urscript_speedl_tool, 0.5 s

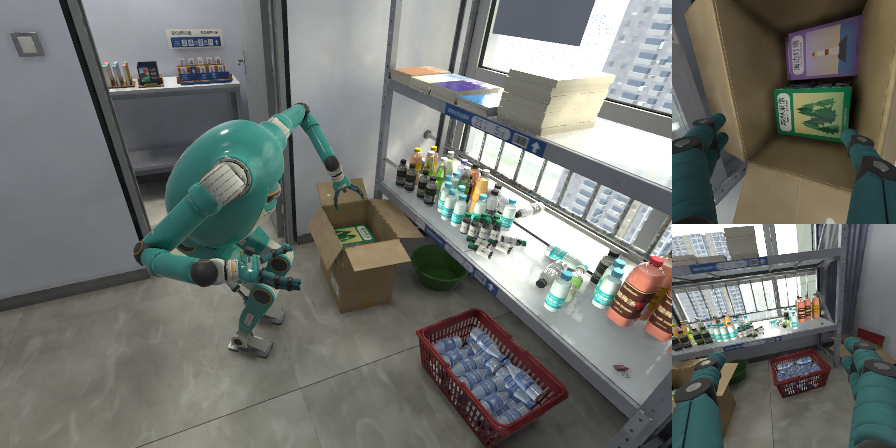R -111 668 807, 97 7 24, 23 8 -97, 126, tips 0 -75 146, 12 74 147, -12 74 147. L 91 922 1635, 41 91 8, -90 41 -14, 126, tips 0 72 145, 12 -71 147, -12 -71 146. Base. Camera 1459, 1 54 84, 100 -2 0

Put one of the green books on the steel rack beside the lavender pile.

speedl(in_tool([0.000, 0.000, 0.000, 0.00, 0.00, 0.00]), a=5) # right
rq_move(0) # right
set_thumb([0.000, 0.000, 0.000]) # right
set_index([0.000, 0.000, 0.000]) # right
set_middle([0.000, 0.000, 0.000]) # right
speedl(in_tool([-0.081, 0.101, 0.149, -0.22, -0.08, -0.21]), a=5) # left
rq_move(1) # left
set_thumb([0.000, 0.000, 0.000]) # left
set_index([0.000, 0.000, 0.000]) # left
set_middle([0.000, 0.000, 0.000]) # left
set_base([0.000, 0.000, 0.000])
